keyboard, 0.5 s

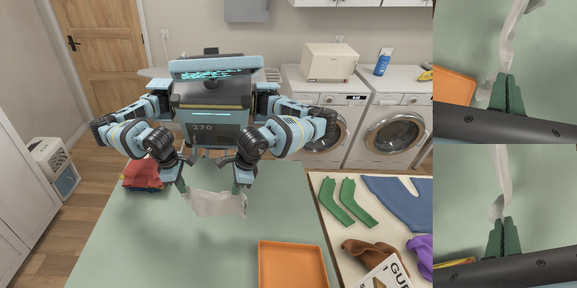R -123 641 561, 25 97 -3, -9 -1 -100, 2. L 55 637 548, -21 98 -1, -4 1 100, 2. Base. Camera 869, -1 62 78, 100 1 0

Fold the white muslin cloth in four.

R> q1 x2 L> d1 f1 e6 x1
